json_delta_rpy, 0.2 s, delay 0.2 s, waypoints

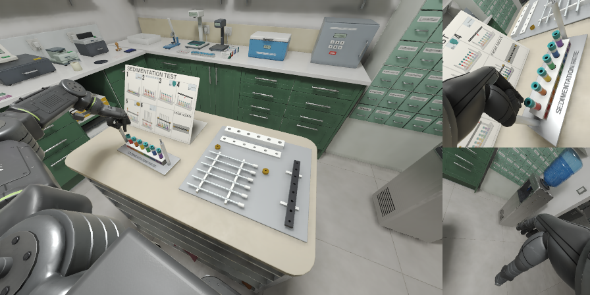R 416 -338 1117, 0 0 -100, 88 -48 0, 81, tips 13 -10 103, 18 89 104, 3 90 105, -11 90 102, -24 88 86. L 388 657 973, 0 0 -100, -83 56 0, 0, tips 18 -37 68, 15 -40 104, 5 -37 62, -8 -34 56, -18 -32 50. Base. Head 29 45. Camera 123 42 1396, 62 35 -71, 49 -87 0

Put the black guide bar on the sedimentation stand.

{"right": {"position": {"x": 0.3, "y": -1.2, "z": -0.6}, "rotation": {"roll": 0.5, "pitch": 0.1, "yaw": 0.0}, "middle": {"middle_x": -0.1, "middle_y": 0.0, "middle_z": 0.0}, "ring": {"ring_x": -0.1, "ring_y": 0.0, "ring_z": 0.0}}, "left": {"position": {"x": -0.7, "y": -1.1, "z": 7.0}, "rotation": {"roll": -0.1, "pitch": 0.2, "yaw": 0.3}, "thumb": {"thumb_x": 0.2, "thumb_y": 0.1, "thumb_z": 0.1}, "index": {"index_x": 0.1, "index_y": -0.8, "index_z": 0.6}, "middle": {"middle_x": 0.0, "middle_y": 0.0, "middle_z": -0.1}, "ring": {"ring_x": -0.1, "ring_y": 0.1, "ring_z": 0.8}, "little": {"little_x": 0.1, "little_y": 0.0, "little_z": 0.3}}, "base": {"forward": 0.3, "left": -0.4, "turn_left": 0.0}, "head": {"pan": -0.8, "tilt": -0.2}}
